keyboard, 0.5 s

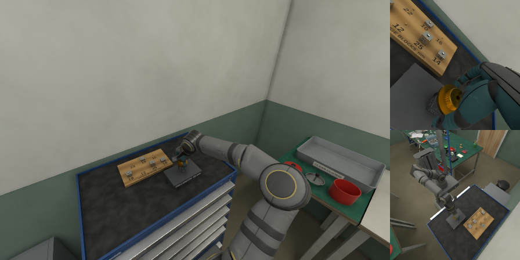R -64 518 538, 2 100 -1, -47 2 88, 39, tips 13 4 105, 13 75 106, 6 36 62. Base. Camera 605, 0 53 85, 100 0 0

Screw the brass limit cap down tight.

> d1 s2 q59
